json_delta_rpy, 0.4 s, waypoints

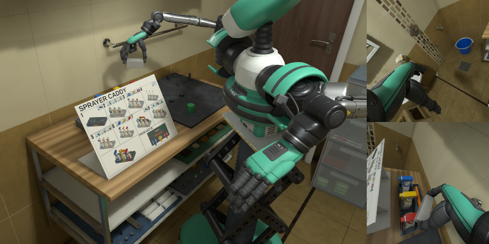R 341 -526 300, 7 13 -99, 99 -11 5, 77, tips 14 2 125, 24 96 127, 6 92 126, -10 43 56, -22 42 51. L 301 438 335, -1 0 -100, -100 0 1, 96, tips 15 12 123, 21 -106 124, 4 -106 125, -12 -107 122, -28 -104 102. Base. Camera 635 823 797, -33 -79 -52, -93 36 4

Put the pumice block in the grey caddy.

{"right": {"position": {"x": 88.4, "y": 8.6, "z": -21.7}, "rotation": {"roll": -15.4, "pitch": -0.6, "yaw": -0.2}, "grip": 0.64, "thumb": {"thumb_x": -0.1, "thumb_y": 16.3, "thumb_z": 0.1}, "index": {"index_x": -0.1, "index_y": -0.5, "index_z": -0.1}, "middle": {"middle_x": 0.3, "middle_y": -11.6, "middle_z": -1.1}, "ring": {"ring_x": -0.1, "ring_y": 0.2, "ring_z": -0.3}, "little": {"little_x": 0.5, "little_y": -0.4, "little_z": 0.2}}, "left": {"position": {"x": 0.4, "y": 0.1, "z": 0.0}}, "base": {"forward": 0.0, "left": 0.1, "turn_left": 0.0}}
